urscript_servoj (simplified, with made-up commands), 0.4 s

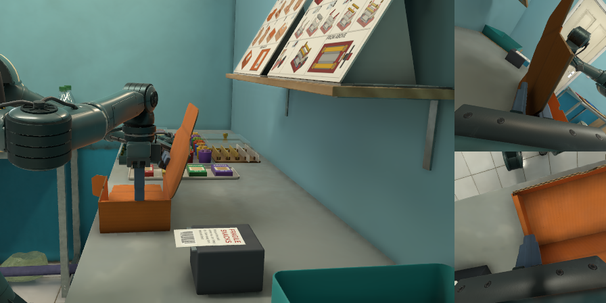R joints 80 33 -78 100 -97 98 -113, 455 -118 84, 0 0 -100, 3 100 0, 0. L joints 58 39 -69 68 -20 65 -75, 537 91 109, -1 -100 -2, -91 0 41, 13. Torso joints 321. Base. Camera 460 -1040 361, 19 96 -19, 98 -19 4
right: servoj([1.3905, 0.5749, -1.3575, 1.7499, -1.6989, 1.7110, -1.9659])
right: rq_move(255)
left: servoj([1.0102, 0.6835, -1.1993, 1.1805, -0.3421, 1.1370, -1.3122])
left: rq_move(225)
set_torso([0.321])
set_base([0.000, 0.000, 0.0000])

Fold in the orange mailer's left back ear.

right: servoj([1.3747, 0.5753, -1.3692, 1.7421, -1.7104, 1.6967, -1.9714])
left: servoj([1.0183, 0.6809, -1.2040, 1.1656, -0.3451, 1.1488, -1.3037])
left: rq_move(196)
